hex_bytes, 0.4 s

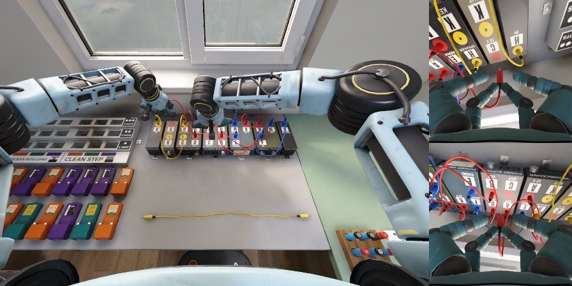R -6 451 432, 7 90 43, -99 11 -6, 32, tips 19 -24 109, 19 25 109, -19 8 132, -19 -11 132. L -210 468 512, 0 92 38, -96 -11 26, 32, tips 19 24 109, 19 -24 109, -19 -10 133, -19 8 134. Base. Head 0 53. Camera 636, 0 80 60, 100 0 0

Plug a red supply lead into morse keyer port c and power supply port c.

8F3870A3A7F17B784DB748008008008008008008008008008008008008957D69A2839743751B69800800800800800800800800800800800800800800800800800
